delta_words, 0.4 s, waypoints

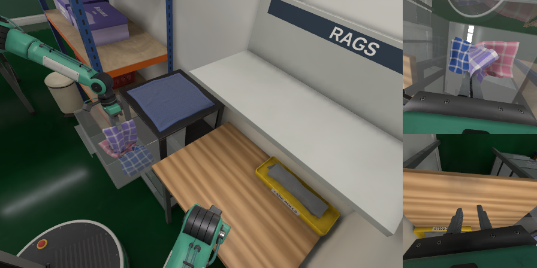R 97 661 214, 24 91 35, -83 0 56, 32. L -308 726 637, 18 96 -23, -61 29 73, 3. Base. Camera 1575, 7 76 65, 100 -9 0

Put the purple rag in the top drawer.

R right 0 tipaway 0 L right 60 down 96 near 73 tipnear 6 tipright 5 close 2 B500500500
